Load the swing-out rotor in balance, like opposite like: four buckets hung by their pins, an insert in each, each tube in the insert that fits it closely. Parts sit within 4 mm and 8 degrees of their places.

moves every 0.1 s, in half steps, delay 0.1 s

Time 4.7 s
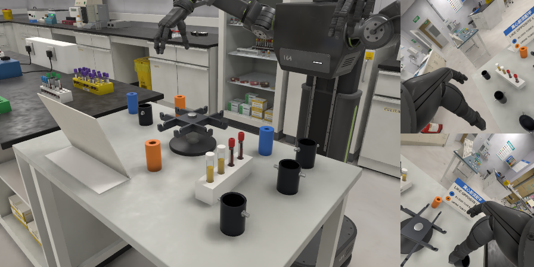C524 R479537491500600500425500434081t513489603i520589604m505590605r492534555l482532551e495493583 L578518419490600500562506578081t513511603i520411604m505410605r491466556l482468550e674482446

L596522421512470522500e576580508
L589536428514474523500e568594501
L573552438516478522500e556602493
L552566448518486521500e541608484
L529578459520494517500e524610473
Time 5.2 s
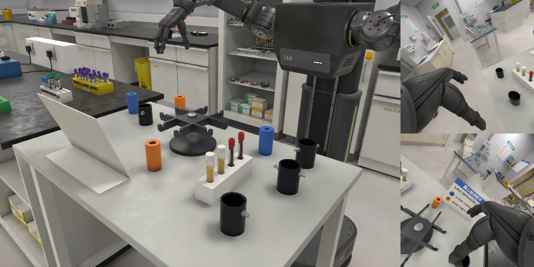C524 R479537491500600500425500434081t513489603i520589604m505590605r492534555l482532551e495493583 L595524404474596507546506589081t513511603i520411604m505410605r491466556l482468550e688500446

L501586472521500516500e506612461
L473588487519508512500e486606451
L447584502516516508500e468596442
L428574513511522502500e453578437
L413564520506526499500e439558435
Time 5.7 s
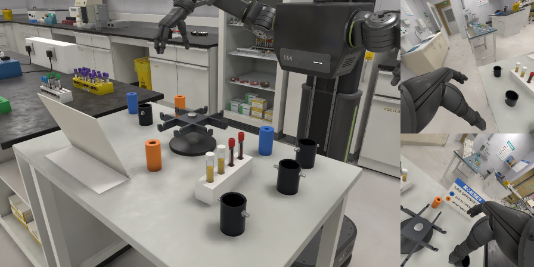C524 R479537491500600500425500434081t513489603i520589604m505590605r492534555l482532551e495493583 L592541400465591520548499588081t513511603i520411604m505410605r491466556l482468550e686520438

L406554528499528494500e430540439
Re500498500 L408544532493530488500e426520441
Re500498500 L415534533488528485500e426500448
L425522528483528482500e430480457
L437514521477524480500e433462464
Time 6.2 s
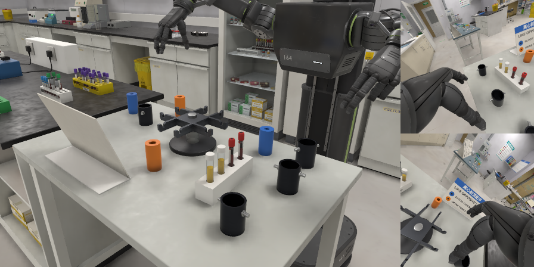C524 R479537491500600500425500434081t513489603i520589604m505590605r492534555l482532551e495493583 L575551405475593525564497577081t513511603i520411604m505410605r491466556l482468550e672524427

L451508514475520479500e442454472
L464504508475516479500e449452479
L476500501475514479500e456448486
L486498496477510480500e465452492
L492494490478508483500e472452496
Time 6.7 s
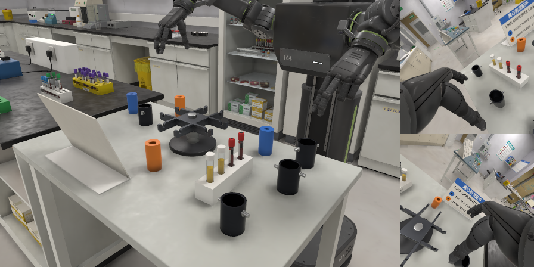C524 R479537491500600500425500434081t513489603i520589604m505590605r492534555l482532551e495493583 L566553407491599512573499568081t513511603i520411604m505410605r491466556l482468550e663515423

L498494489481504485500e481458500
L501494491484502488500e483464501
L502494494
L502496497493500496500
hold
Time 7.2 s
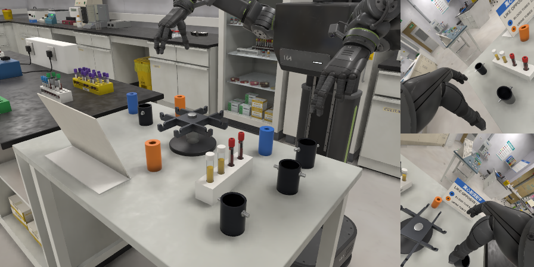C524 R479537491500600500425500434081t513489603i520589604m505590605r492534555l482532551e495493583 L566552404499600501575500566081t513511603i520411604m505410605r491466556l482468550e660509423

L502498501
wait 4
L502498504
hold
L502496504
hold
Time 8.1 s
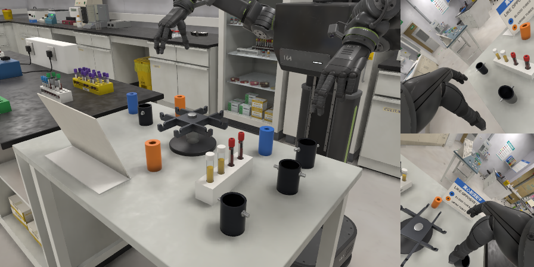C524 R479537491500600500425500434081t513489603i520589604m505590605r492534555l482532551e495493583 L566552404500600500575500566081t513511603i520411604m505410605r491466556l482468550e660509423

hold
hold
R523510491500496500500t500503501i500494501m500497500
R550522477500488500500t500509501i500492501m500491500
R582536460500478500500t500511501m500489500
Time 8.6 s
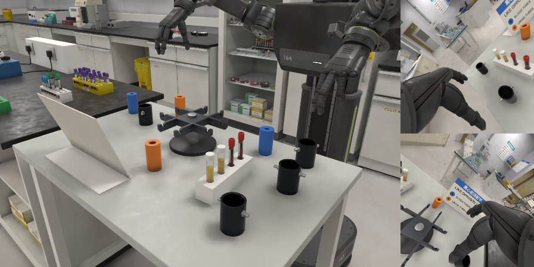C524 R482538490500600500426500433079t513493604i520583605m505586605r492534555l482532551e495493582 L566551404500600500575500566081t513511603i520411604m505410605r491466556l482468550e660509423

R607546448500470500500t500506500i500495500m500495500
R625556438500460500500t499500500i500499500e499494431
R633560433498452499500t500508501i500495501m500496500r500500499l501501499
R639562432498446499500t500502500i500499500m500498500r500499500
R641562431498442499500t500506500i500497500m500497500r500500499
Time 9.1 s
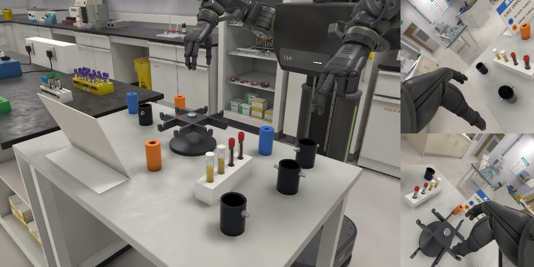C524 R504549477499600501446500416062t513503605i520577606m505578605r492534555l482533550e495492569 L566552404500600500575500566081t513511603i520411604m505410605r491466556l482468550e660509423

R641564431498438499500t501512500i500494500m500494500r500500498l500500498e507516400
R641564431498436499500t500497500i500501500m500501500r500500501l500500501
R641564431499436497500m500502500r500500501l500500501
R641564431499436497500
R641564431498438499500e531536385
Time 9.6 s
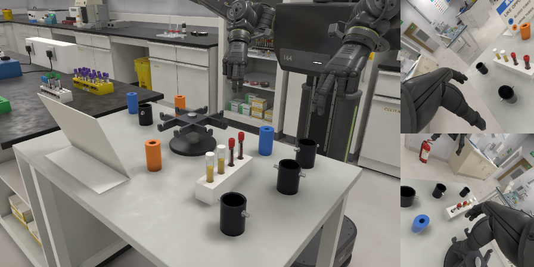C524 R532562463499600501485501401064t513501605i520578606m505578605r492534555l482533550e497496548 L566552404500600500575500566081t513511603i520411604m505410605r491466556l482468550e660509423

R641564431497438498500e539544383
R639566432497442498500e548548384
R637568434497448498500e557554385
R628570437498456499500e561556394
R617568444498464499500
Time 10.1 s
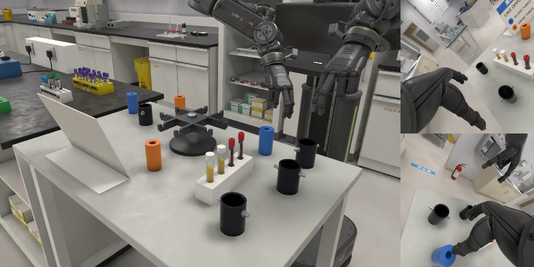C524 R559575449500600501523501403065t512500605i520578606m505578605r492534555l482533550e506505525 L566552404500600500575500566081t513511603i520411604m505410605r491466556l482468550e660509423

R590562456498474499500e549566427
R564552470e531568451
R537536483496492500500e514554474
Re506534487 L500498504
R506506499
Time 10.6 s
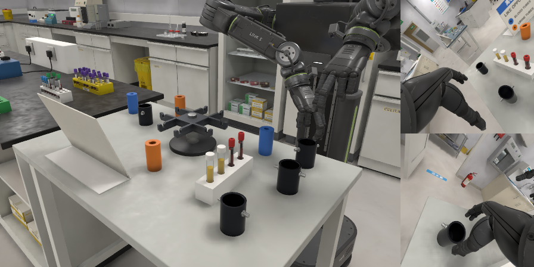C524 R571585442500600500534500406065t513500605i520578606m505578605r492534555l482533550e513516515 L566552404500600500575500566081t513511603i520411604m505410605r491466556l482468550e660509423

hold
R501500503500500500500
hold
hold
R498512503e494526501
R498528503e493548500
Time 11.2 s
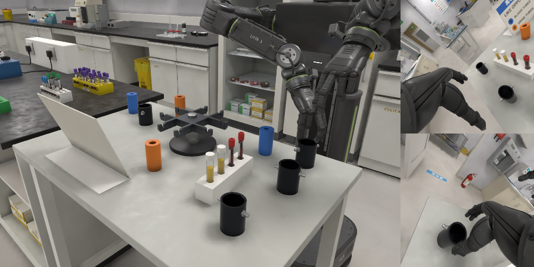C524 R571585442500600500534500406065t513500605i520578606m505578605r492534555l482533550e513517515 L566552404500600500575500566081t513511603i520411604m505410605r491466556l482468550e660509423

R498542503e493556500
R498548503e494564498
R499544502e497560501
R501536503e500554500
R501522503
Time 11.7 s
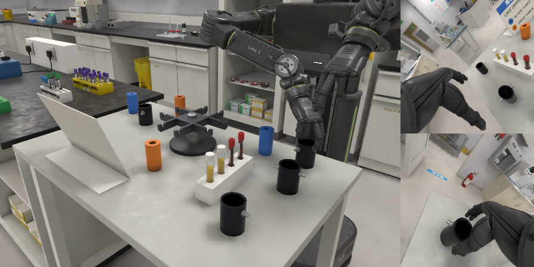C524 R571593442500600500535500406065t513500605i520578606m505578605r492534555l482533550e511528515 L566552404500600500575500566081t513511603i520411604m505410605r491466556l482468550e660509423

hold
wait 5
R500498504
hold
hold
hold
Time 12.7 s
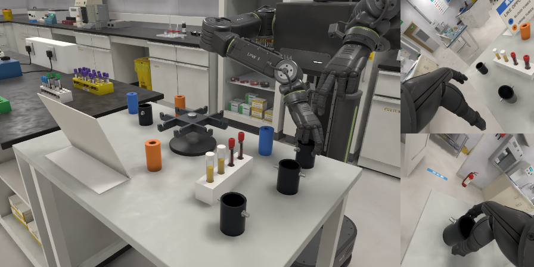C524 R571595442500600500534500406065t513500605i520578606m505578605r492534555l482533550e511530515 L566552404500600500575500566081t513511603i520411604m505410605r491466556l482468550e660509423

Rt500501500i500499500m500497500
Rt500506500i500493500m500492500
Rt500510500i500490500m500488500
Rt500510500i500490500m500488500
Rt500509500i500491500m500498500
Rt500498500i500501500m500499500
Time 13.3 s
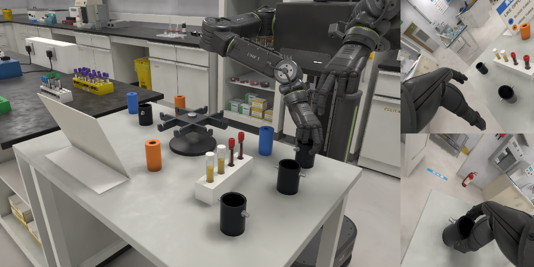C524 R571595442500600500534500406048t513508605i520568606m505568606r492534555l482533550e511530515 L566552404500600500575500566081t513511603i520411604m505410605r491466556l482468550e660509423

Rt500503499i500500499m500497499l500500499
Rt500508499i500497499m500494498r500500498l500500498
Rt501510499i500495499
Rt501511499i500494500m500493499r500500497l501500498
Rl501500498
Ri499494500m500493499r500500498
Rt500511499r500500498l500500498
hold
Rr500500498l500500498
